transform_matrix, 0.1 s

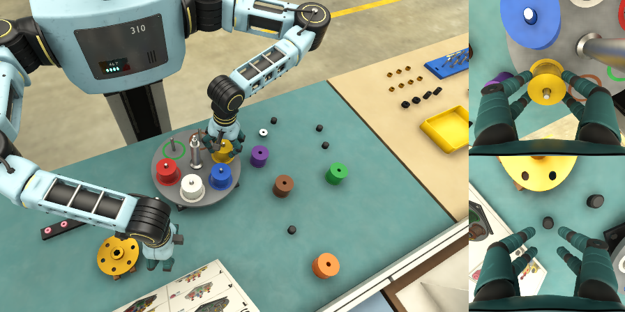R 544 -85 57, 0 0 -100, -87 50 0, 33, tips 19 -25 131, 19 24 131, -19 24 131, -19 -24 131. L 341 169 92, 0 1 -100, -64 -77 -1, 42, tips 19 29 130, 19 -29 130, -19 -29 130, -19 29 130. Base. Camera 751 -51 783, -45 29 -84, 44 89 7
right matrix: -0.496 -0.868 0.002 0.544 -0.868 0.496 -0.005 -0.085 0.003 -0.004 -1.000 0.057; gripper: 0.033; thumb: 0.019 -0.025 0.131; index: 0.019 0.024 0.131; middle: -0.019 0.024 0.131; ring: -0.019 -0.024 0.131
left matrix: 0.768 -0.641 0.002 0.341 -0.641 -0.768 0.007 0.169 -0.003 -0.006 -1.000 0.092; gripper: 0.042; thumb: 0.019 0.029 0.130; index: 0.019 -0.029 0.130; middle: -0.019 -0.029 0.130; ring: -0.019 0.029 0.130
base: 0.000 0.000 0.000

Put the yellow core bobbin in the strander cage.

right middle: -0.019 0.025 0.131
left matrix: 0.768 -0.641 0.001 0.341 -0.641 -0.768 0.007 0.168 -0.004 -0.006 -1.000 0.107; gripper: 0.062; thumb: 0.018 0.040 0.130; index: 0.019 -0.040 0.130; middle: -0.019 -0.040 0.130; ring: -0.019 0.040 0.130
